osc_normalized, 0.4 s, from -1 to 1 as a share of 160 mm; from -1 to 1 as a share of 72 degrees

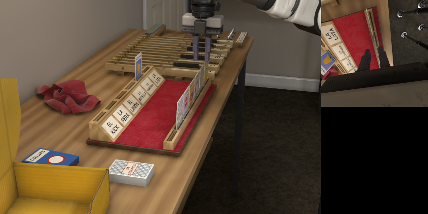R 519 -205 137, 1 0 -100, -98 18 -1, 22. Camera 481 1185 571, 11 -91 -39, -99 -11 -1

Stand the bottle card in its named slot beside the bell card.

[-0.011, 0.016, -0.127, 0.000, 0.000, 0.000, 0.60]
